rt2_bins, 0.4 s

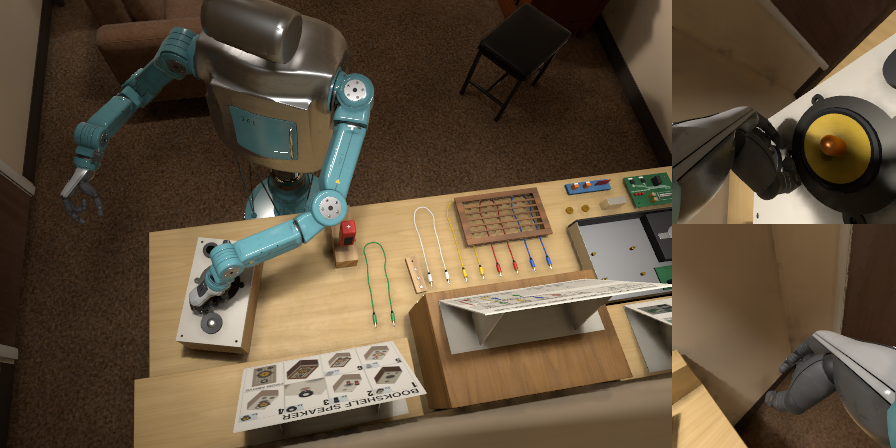R 498 -391 1037, 54 54 -64, 70 -71 0, 20, tips 15 22 124, 16 71 125, 6 43 74. L 624 17 976, 13 23 -96, -63 77 10, 9, tips 18 -29 107, 18 -62 108, 6 -44 70. Base. Camera 805 370 2238, -38 -7 -92, -28 96 4

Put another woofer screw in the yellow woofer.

0 128 128 128 128 128 128 202 128 128 128 128 128 128 128 128 128 125 132 141 128 128 128 235 128 127 127 128 128 128 128 129 131 128 128 128
